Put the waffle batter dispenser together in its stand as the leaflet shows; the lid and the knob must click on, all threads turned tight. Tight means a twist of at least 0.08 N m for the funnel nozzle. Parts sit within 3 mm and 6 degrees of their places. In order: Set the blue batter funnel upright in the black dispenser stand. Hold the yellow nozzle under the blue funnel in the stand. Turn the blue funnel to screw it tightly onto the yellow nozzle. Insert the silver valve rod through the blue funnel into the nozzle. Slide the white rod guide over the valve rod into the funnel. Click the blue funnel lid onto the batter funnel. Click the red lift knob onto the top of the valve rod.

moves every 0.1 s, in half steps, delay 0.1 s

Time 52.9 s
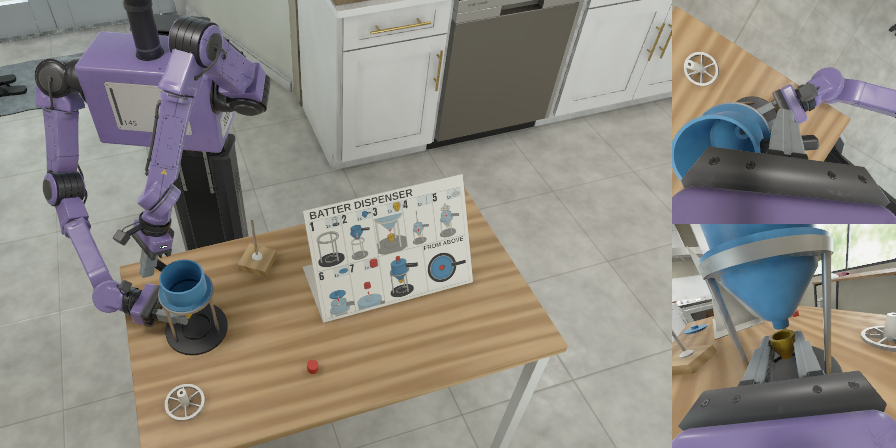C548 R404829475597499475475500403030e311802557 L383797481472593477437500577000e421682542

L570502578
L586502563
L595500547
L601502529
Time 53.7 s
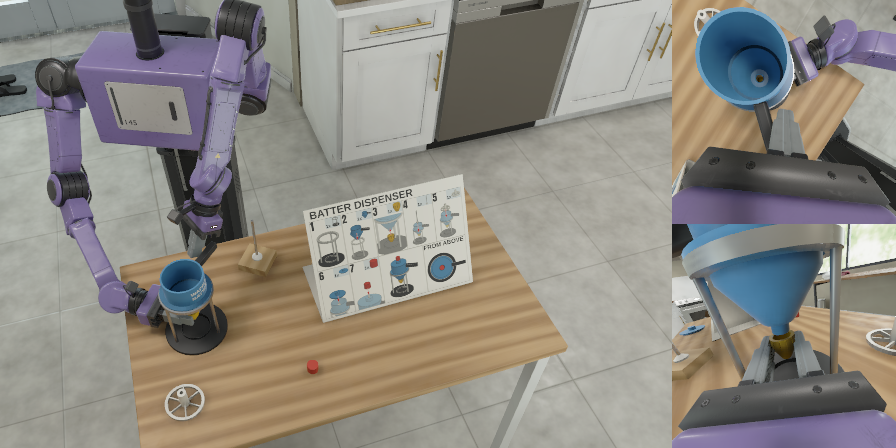C548 R407829474597499475475500403030e314801556 L410798495471593477437500577000e444676548

L566502461
L541500472
L521500484
hold
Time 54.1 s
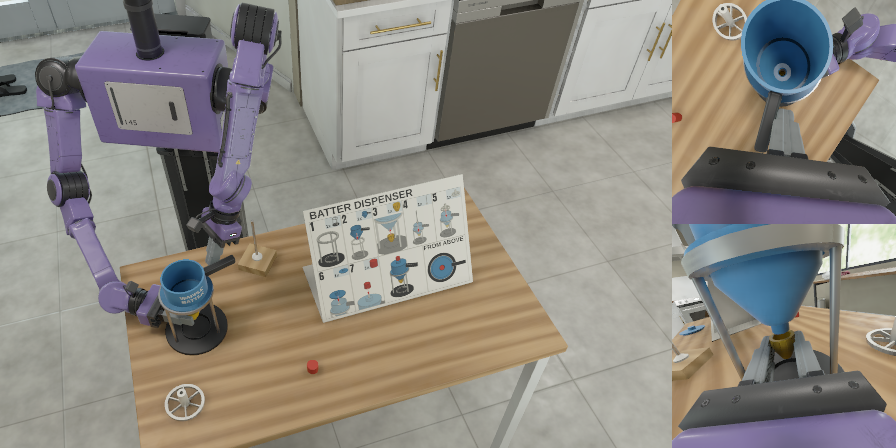C548 R407829474597499475475500403030e314801556 L420798489471593477437500577000e451677547

hold
hold
R502496500
R502492498
R502486498
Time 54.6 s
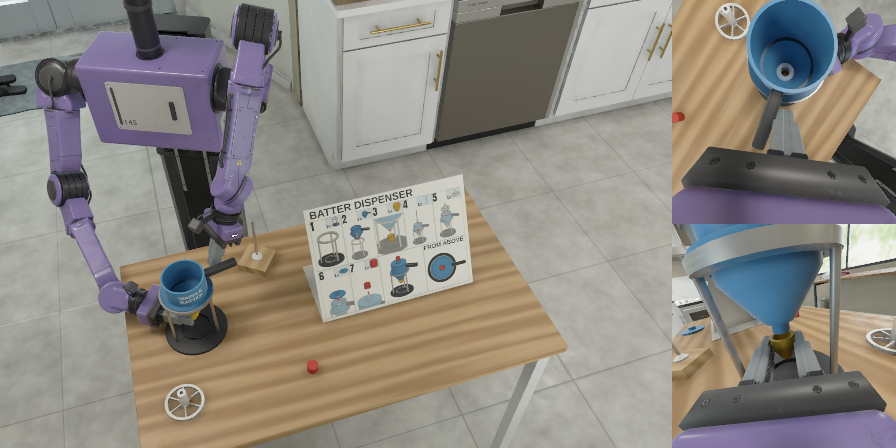C548 R407829474597499475475500403030e314801556 L421798489472593477437500577000e451677547

R502484498
R500484500
R500486502
R500490502
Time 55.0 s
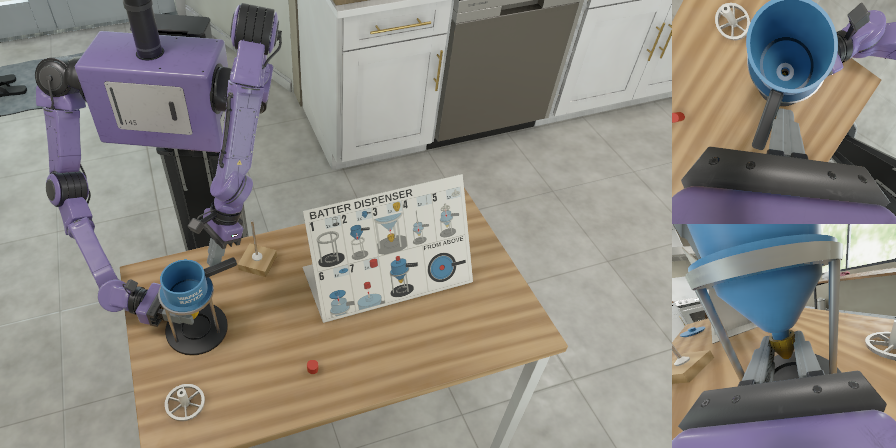C548 R408827474597499475475500403030e314801556 L421798489472593477437500577000e451677547

hold
hold
hold
hold
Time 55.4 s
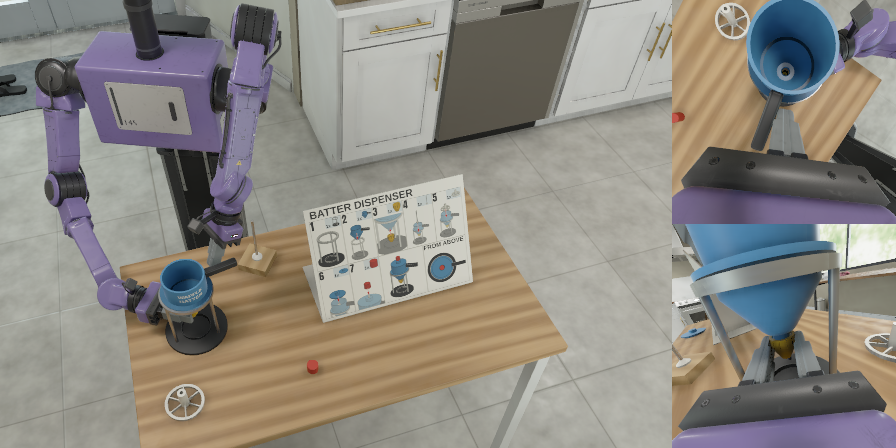C548 R407826474597499474474500403030e313801556 L420798489472593477437500577000e451677547

L513496481
L525494459
L534494432
L534496414
L522498402
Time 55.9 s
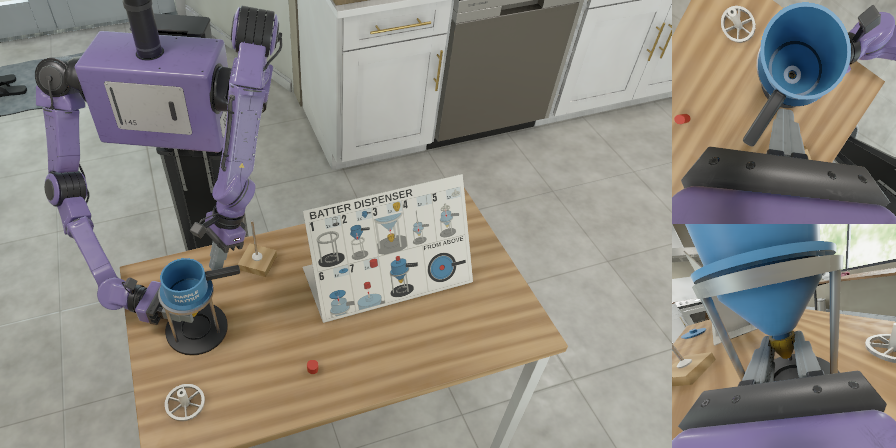C548 R407826474597499474474500403030e313801556 L423797484472593477437500577000e452679545

R500498500 L506498397
L488498398
L471498402
L452498410
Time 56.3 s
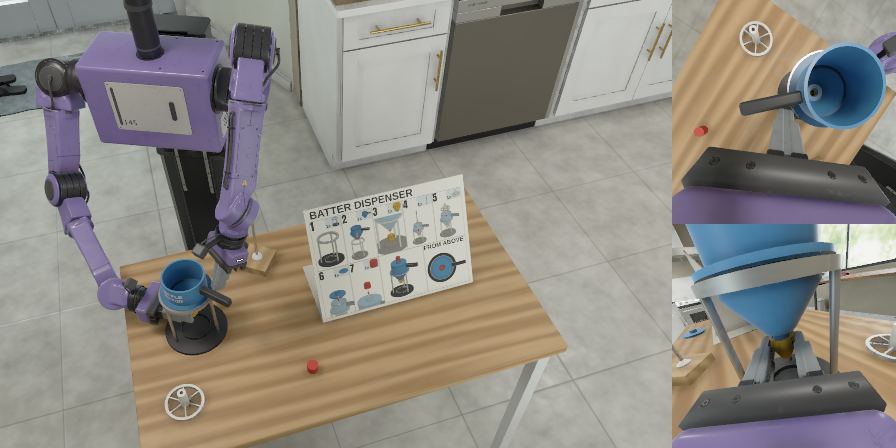C548 R408826474597499474474500403030e313801556 L425797468472593477437500577000e450684537

L435500419
L419500432
L408500449
L400498467
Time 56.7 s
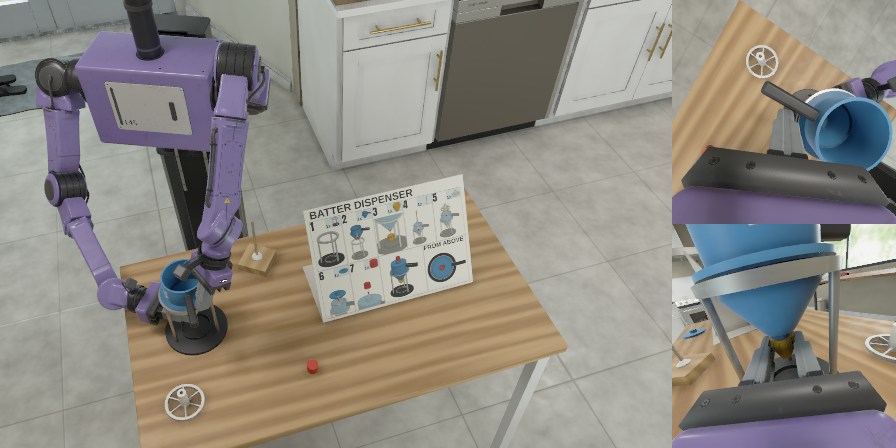C548 R408826474597499475475500403030e313801556 L417797455472593478437500577000e442689529

L397498483
L395498504
L398500522e443498511
R500496500 L404500543e447490521
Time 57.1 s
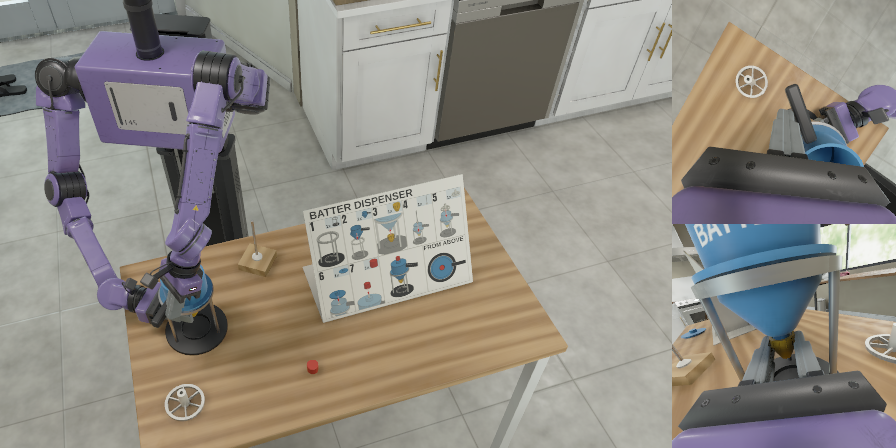C548 R407826474597499475475500403030e313801556 L401797451472593477437500577000e431692527

L413500558e453482530
L427500573e459474539
R500498502 L439500585e468468545
L458500596e481464549
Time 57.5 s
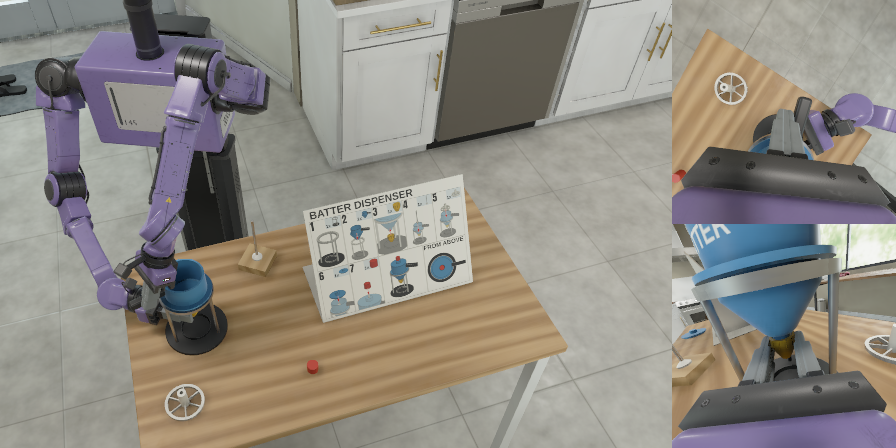C548 R407826474597499475475500403030e313801556 L387797459472593477436500577000e423690531

L473500603e494460550
L494500605e508460549
L512500604e519460547
L534500599e535460544
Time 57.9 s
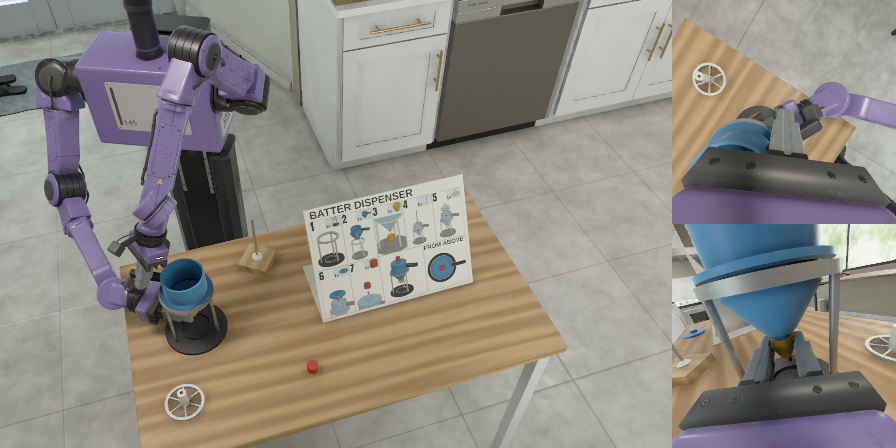C548 R407826474597499475475500403030e312801556 L382797474472593476436500577000e421684539

R500498500 L549500592e548464539
L567500581e561468533
L579500568e571474529
L590500552e578480523
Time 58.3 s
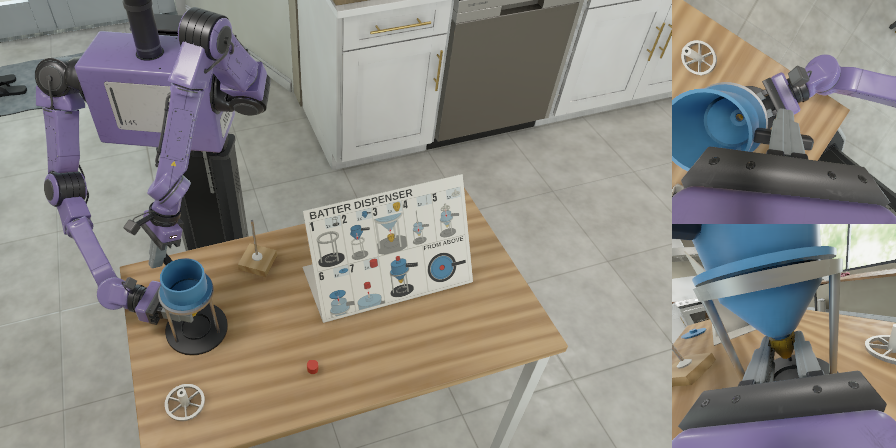C548 R407825474597499475475500403030e312801556 L388797488472593476436500577000e427678545

L597500536e581486519
R500498500 L601502517e580492513
L604500498e575498508
L602502478e567504499
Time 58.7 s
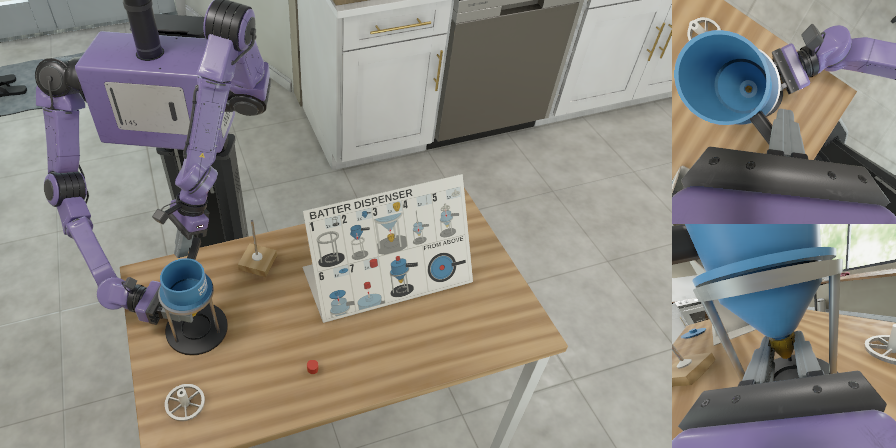C548 R407825474597499475475500403030e312801556 L402797495471593476437500577000e440676548

L596500461e558510493
R500498500 L587500442500500498500e544516483
L576500428e533520473
L559500415e519524464
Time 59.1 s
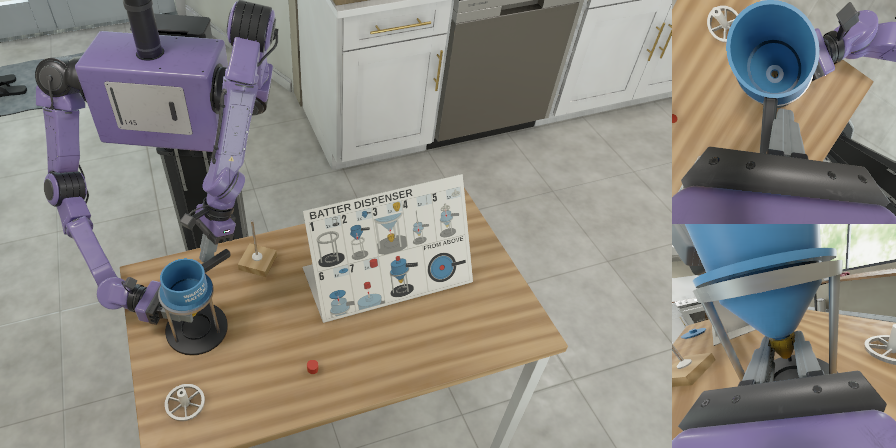C548 R407825474597499475475500403030e312801556 L417797490471593477437500577000e450677547

L545500406
L525500399
R500498502 L506498397
L484498399
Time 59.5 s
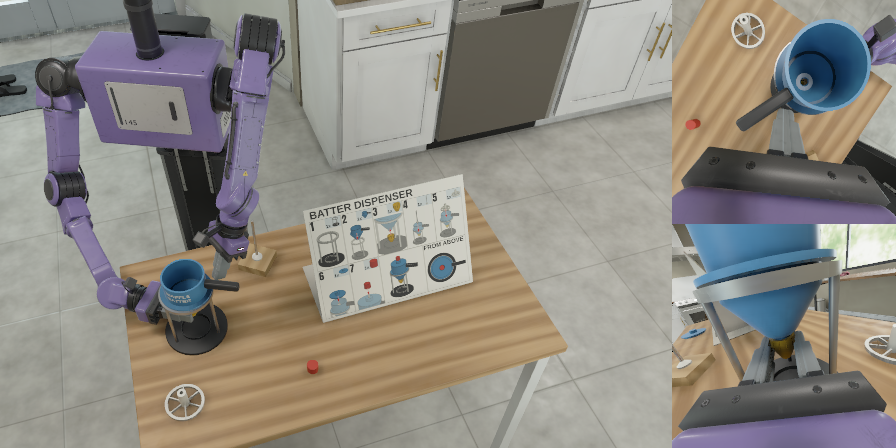C548 R407825474597499474474500403030e312801556 L425797476472593477437500578000e453681541

L467498403
L450498410
R500496500 L433498419
L420498434
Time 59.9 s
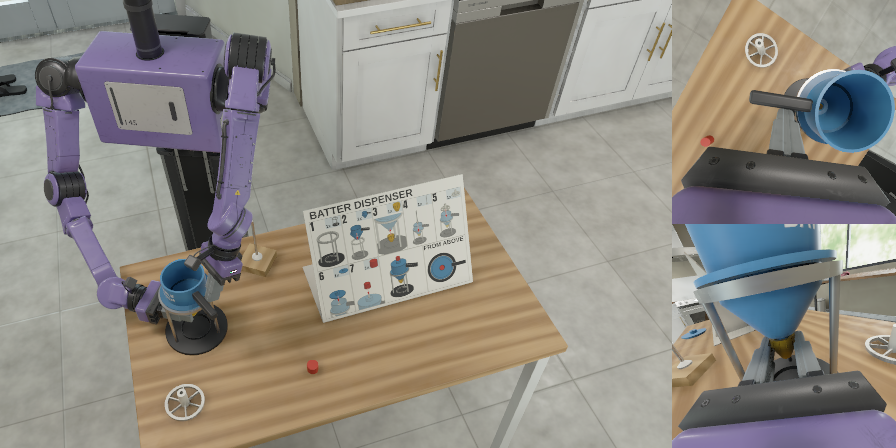C548 R408825474597499474474500403030e312801556 L422797461472593477437500577000e447687532

L406500449
L400500469
L395500486
L395500506
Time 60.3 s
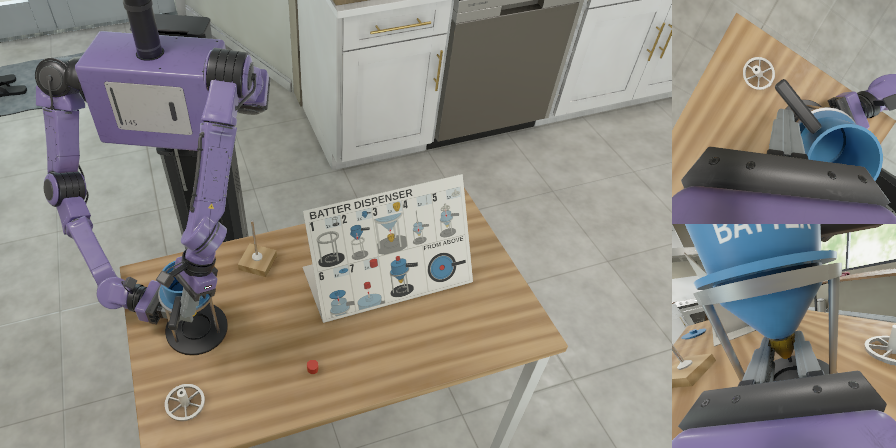C548 R407825474597499475475500403030e312801556 L409797452472593477437500577000e437691527

L399498524
L405500545
L414498560500498500500
L427500575
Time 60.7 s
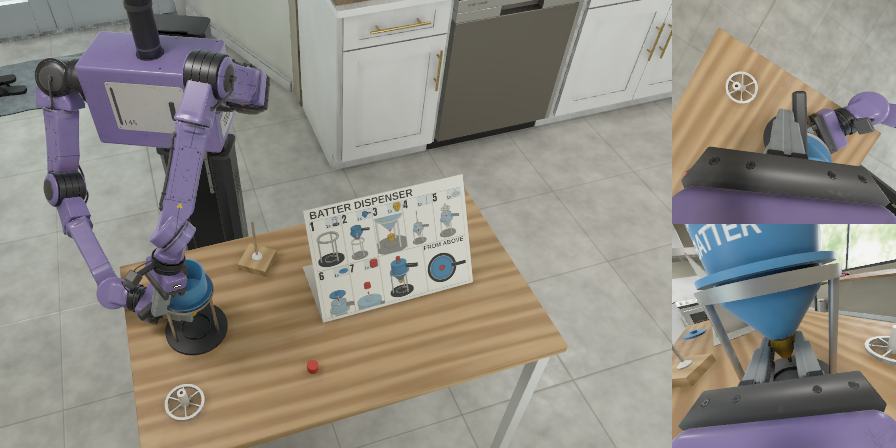C548 R407825474597499475475500403030e312801556 L393797454472593477437500577000e427692528

L442500587500496500500
L460500596
L477500600500496500500
L496500605
